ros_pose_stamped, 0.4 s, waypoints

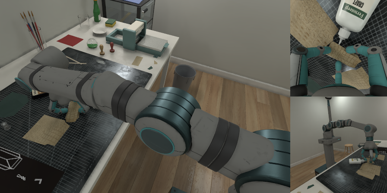R 808 -202 766, 8 -15 -99, -45 88 -17, 53, tips 0 -36 168, 32 17 168, -32 18 168. Camera 370 151 1373, 21 -67 -72, -92 -38 8
pose: {position: {x: 0.8079, y: -0.2020, z: 0.7663}, orientation: {x: -0.234, y: 0.969, z: -0.082, w: 0.022}}
gripper: {position: 0.0532}
thumb: {thumb_x: 0.0000, thumb_y: -0.0363, thumb_z: 0.1681}
index: {index_x: 0.0318, index_y: 0.0173, index_z: 0.1679}
middle: {middle_x: -0.0321, middle_y: 0.0177, middle_z: 0.1678}

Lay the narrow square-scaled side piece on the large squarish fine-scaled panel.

pose: {position: {x: 0.8071, y: -0.2010, z: 0.7671}, orientation: {x: -0.233, y: 0.969, z: -0.083, w: 0.021}}
gripper: {position: 0.0518}
thumb: {thumb_x: 0.0000, thumb_y: -0.0357, thumb_z: 0.1669}
index: {index_x: 0.0307, index_y: 0.0177, index_z: 0.1666}
middle: {middle_x: -0.0303, middle_y: 0.0178, middle_z: 0.1664}
